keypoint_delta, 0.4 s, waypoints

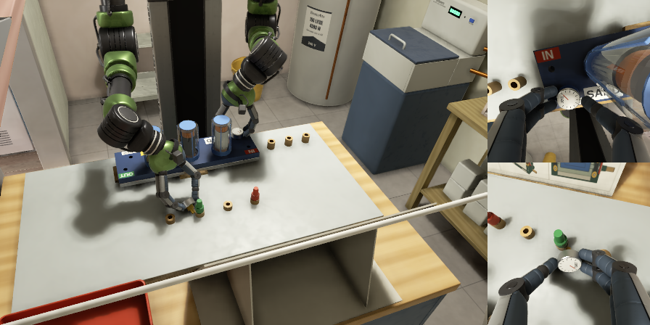R -105 684 633, 41 80 -44, -72 0 -69, 31, tips 0 -25 146, 12 23 147, -12 24 147. L 15 645 879, 2 100 -1, -100 1 -5, 35, tips 0 27 145, 12 -25 147, -12 -25 147. Base. Camera 722, 3 66 75, 100 -5 0

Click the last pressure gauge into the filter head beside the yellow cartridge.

R499491500487500489512500513t500517494i500489496m500489496 L501433498488501496511501499t500505501i500494500m500494500
